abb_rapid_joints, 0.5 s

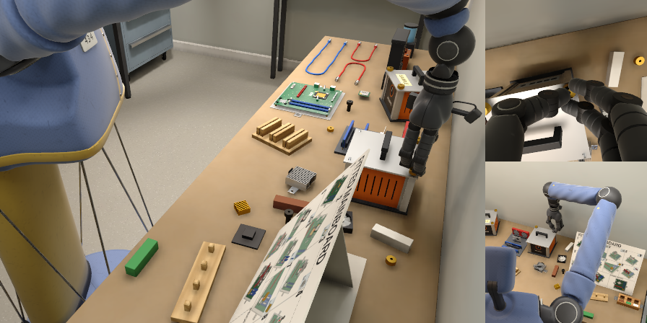R joints 117 30 -129 88 -66 23 -83, 875 -250 141, 1 0 -100, -66 -75 -1, 0, tips 0 -6 172, 15 12 177, -15 3 174. Torso joints 648. Base. Camera 463 -979 662, 4 82 -57, 100 -4 1
MoveAbsJ [116.8,29.6,-128.9,87.9,-65.6,23.3,-83.3], vmax, fine, tool0;
g_MoveTo 0.0;
Set_thumb [0.0,-6.0,172.1];
Set_index [15.2,12.5,176.8];
Set_middle [-15.2,3.4,174.3];
Set_torso [648.2];
Set_base [0.0,0.0,0.0];

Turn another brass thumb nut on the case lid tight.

MoveAbsJ [111.9,31.9,-120.4,86.1,-72.7,19.6,-28.6], vmax, fine, tool0;
Set_thumb [0.0,9.0,164.2];
Set_index [15.2,-4.6,169.8];
Set_middle [-15.2,-7.7,169.3];
Set_base [-0.1,0.0,0.0];
